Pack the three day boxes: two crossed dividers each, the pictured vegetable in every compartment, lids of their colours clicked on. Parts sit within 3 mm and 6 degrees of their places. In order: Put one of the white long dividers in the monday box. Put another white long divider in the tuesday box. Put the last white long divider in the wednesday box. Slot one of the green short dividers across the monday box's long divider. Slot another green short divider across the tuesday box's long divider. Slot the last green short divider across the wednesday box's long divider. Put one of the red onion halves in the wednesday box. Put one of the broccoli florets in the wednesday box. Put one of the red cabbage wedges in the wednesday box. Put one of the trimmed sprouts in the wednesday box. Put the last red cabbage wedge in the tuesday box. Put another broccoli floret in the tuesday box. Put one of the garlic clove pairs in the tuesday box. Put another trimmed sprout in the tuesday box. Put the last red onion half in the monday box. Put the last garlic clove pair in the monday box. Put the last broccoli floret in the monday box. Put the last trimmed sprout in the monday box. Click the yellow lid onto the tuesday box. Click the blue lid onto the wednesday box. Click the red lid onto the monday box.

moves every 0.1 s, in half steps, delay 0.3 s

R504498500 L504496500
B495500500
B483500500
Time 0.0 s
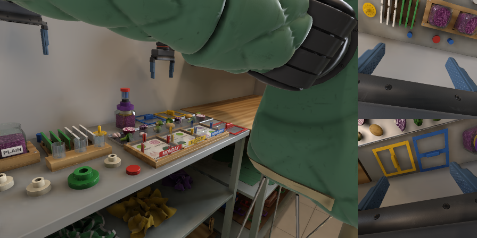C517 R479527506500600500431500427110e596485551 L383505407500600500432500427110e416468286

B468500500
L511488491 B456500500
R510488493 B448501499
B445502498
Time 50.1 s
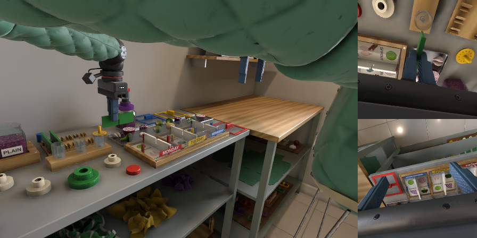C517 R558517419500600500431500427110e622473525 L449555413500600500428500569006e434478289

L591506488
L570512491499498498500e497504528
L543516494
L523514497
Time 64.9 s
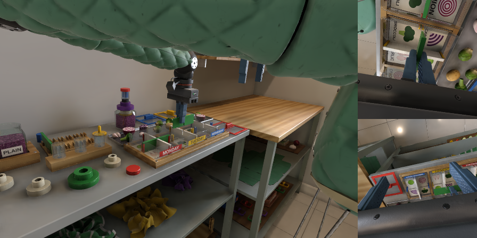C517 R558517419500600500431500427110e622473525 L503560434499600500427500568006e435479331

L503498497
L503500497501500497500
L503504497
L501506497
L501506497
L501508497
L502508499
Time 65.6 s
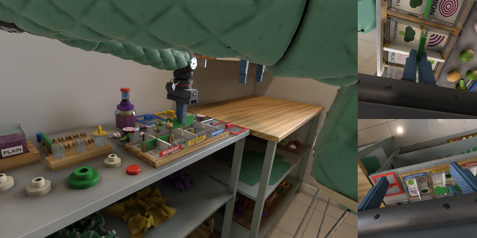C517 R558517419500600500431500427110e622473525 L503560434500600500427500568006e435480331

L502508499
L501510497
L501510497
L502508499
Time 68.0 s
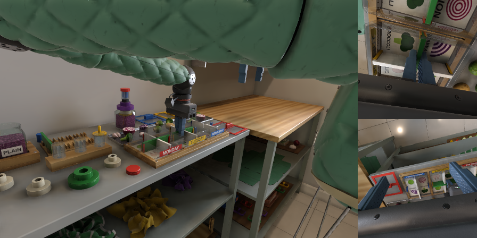C517 R558517419500600500431500427110e622472525 L503573433501600500427500568006e435486332

hold
L501496497500500500500
hold
hold
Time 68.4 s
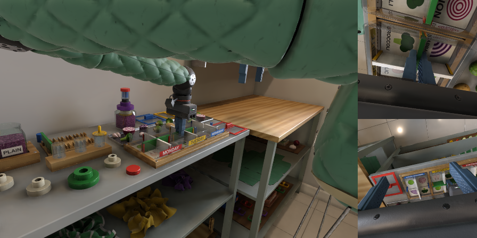C517 R558517419500600500431500427110e622473525 L503574433500600500427500568006e435486332

L502498499
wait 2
L502494499
L502474499
L498452496500498500500
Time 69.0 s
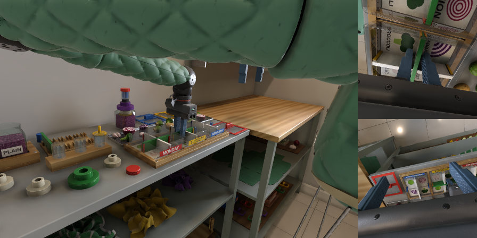C517 R558517419500600500431500427110e622473525 L503574433500600500427500568018e435486332

L481436491500486500500
L459430485500474500500
L433450477500466500500
L414476472500464500500
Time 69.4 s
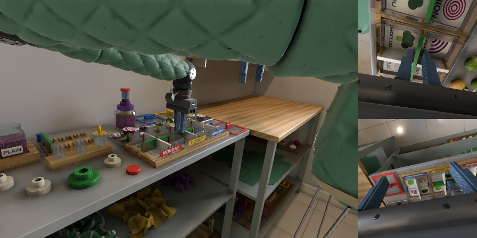C517 R558517419500600500431500427110e622473525 L502567433500600500426500567018e435484331

L408494470500464500500
L406498469500462500500e498506440
L408498469500462500500e500504445
L410496470500464500500e500506445
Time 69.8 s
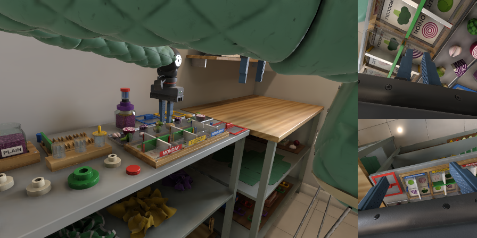C517 R558517419500600500431500427110e622473525 L489558429500600500413500549018e433480318

L409494472501464502500e501504452
L408498470499462503500e500508456
L409496472498462501500e501506462
L406498471500462500500e502508464
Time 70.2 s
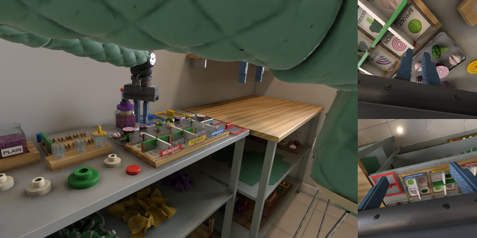C517 R558517419500600500431500427110e622473525 L468558423501600500403501523018e433480303

L408498470501464502500e502510471
L409496472499464503500e502506479
L411498471498464501500e502506484
L409496472500462500500e502506484
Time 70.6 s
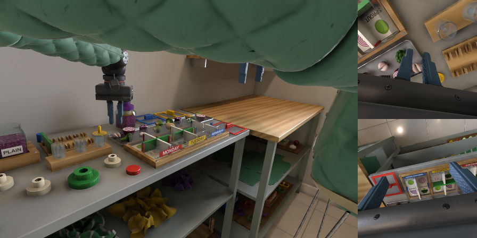C517 R558517419500600500431500427110e622474525 L447559416501600500400501494018e433481292

L409496472501462502500
L408496470501462502500
L411498471500464500500
L414502472498464501500e499504507
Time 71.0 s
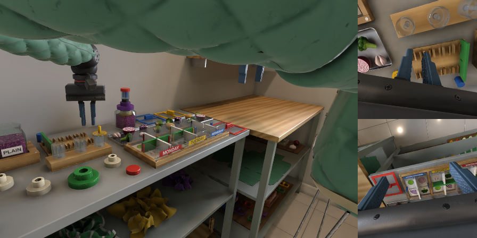C517 R558517419500600500431500427110e622473525 L427559410501600500406501467018e434482285

L424514477499466503500
L440526483501472502500
L464530487501482502500
L487524495501490502500
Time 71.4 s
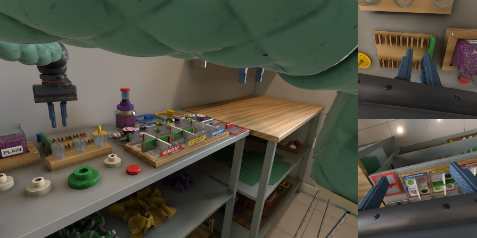C517 R558517419500600500431500427110e622474525 L404560403501600500421500439018e435483282

L500512500
hold
hold
hold
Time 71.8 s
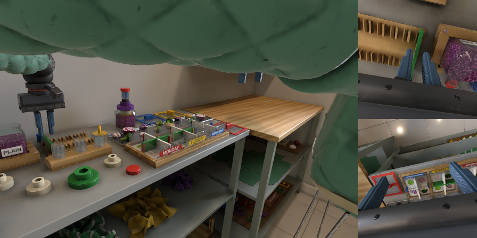C517 R558517419500600500431500427110e622474525 L397566401500600500429500429018e434486281

hold
L502496499
hold
L504494500
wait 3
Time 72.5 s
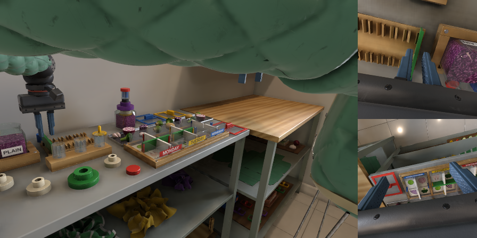C517 R558517419500600500431500427110e622474525 L397566401500600500429500430018e434486281

L502518499
L503538501
L503540501e495516524
L503528501
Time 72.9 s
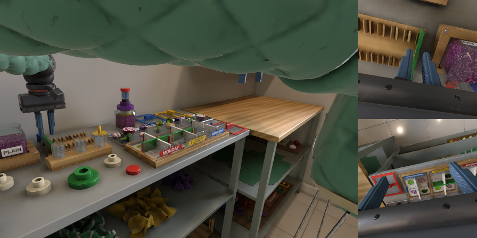C517 R558517419500600500431500427110e622474525 L397566401500600500429500430018e434486281

L502514499
hold
hold
hold
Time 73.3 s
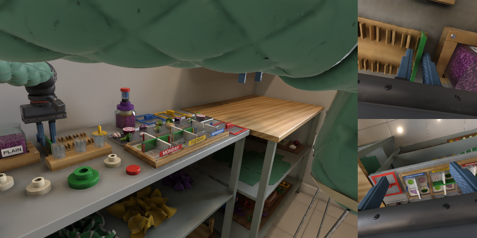C517 R557517419500600500431500427110e622473525 L397574401500600500429500430018e434488283

L502496499500500500482
hold
hold
hold
L504492500
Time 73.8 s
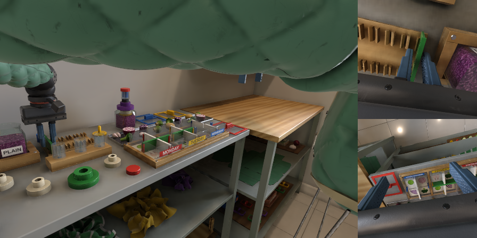C517 R558517419500600500431500427110e622473525 L397575401500600500429500430018e434489283

L504470500
L504444500498502501500
L513420505498508501500e500474509
L530408513500514500500e499468513
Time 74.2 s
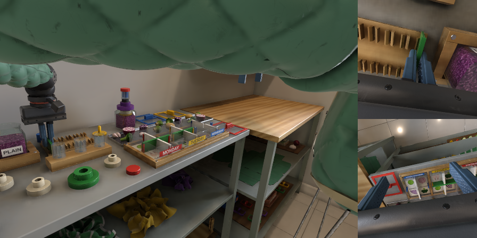C517 R558517419500600500431500427110e622473525 L397575401500600500429500430006e434489283

L559428524500522500500
L583458535500528500500
L595482541499532498500
L600494543499534498500e493496544
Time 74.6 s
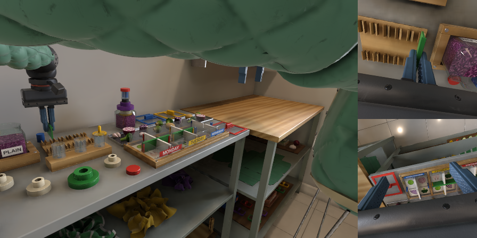C517 R558517419500600500431500427110e622473525 L399562402500600500426500432006e435483282

L600498543500532500500e494492551
L600496543500532500500
L602496543500534500500
L599496542500532500500
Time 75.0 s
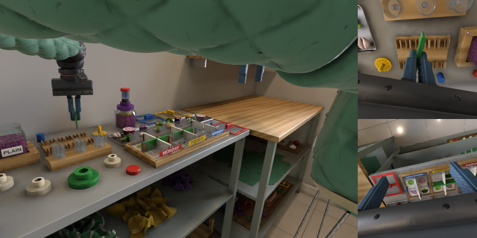C517 R558517419501600500431500427110e622474525 L419555411500600500412500453006e434481286

L599496542499532498500e495502563
L602496543499532498500e497494567
L603496544502534499500e499498572
L601498545502534499500e501502576
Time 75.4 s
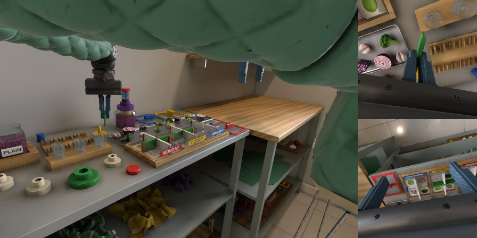C517 R558517419500600500431500427110e622474525 L440555420499600500403499476006e433480295

L597496542500532500500
L602496543500532500500
L602498543500532500500
L600498543500534500500e510502587
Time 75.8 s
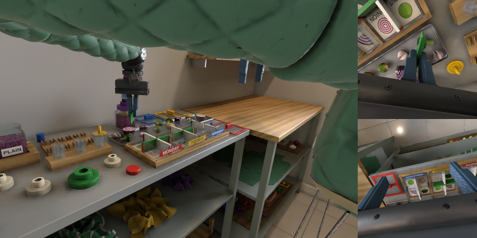C517 R558517419500600500431500427110e622473525 L462555430500600500400500501006e433478308

L599498542500532500500e513502588
L600496543499532498500e515504589
L599498542501534497500e520506590
L599496542502534499500e524504590
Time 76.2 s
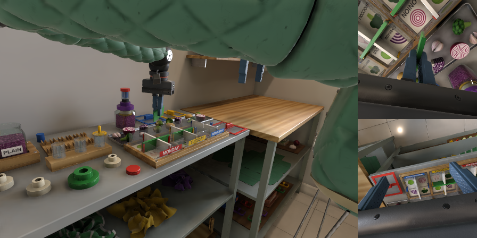C517 R558517419500600500431500427110e622473525 L483555439500600500403500525006e434478325

L599496542500532500500e527506591
L596498539500530500500e531510591
L585504535500528500500e528514579
L572512530502524499500e529516570
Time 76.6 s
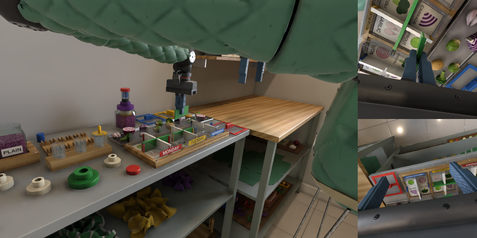C517 R558517419500600500431500427110e622473525 L505555449500600500413500549006e438477344

L545516517502514499500
L523516507500506500500
L509508500500502500500
hold
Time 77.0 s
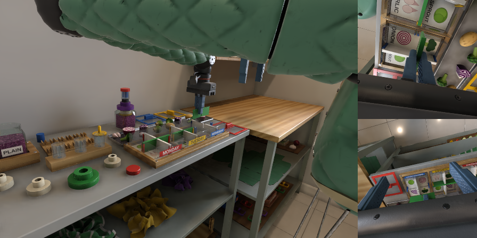C517 R558517420500600500431500427110e622473525 L522556456500600499424500565006e445478362

hold
hold
hold
hold
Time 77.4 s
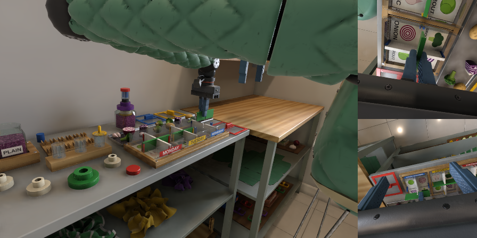C517 R558517419500600500431500427110e621473525 L526559458500600500427500568006e446480365

L498498496
L498500495
hold
hold
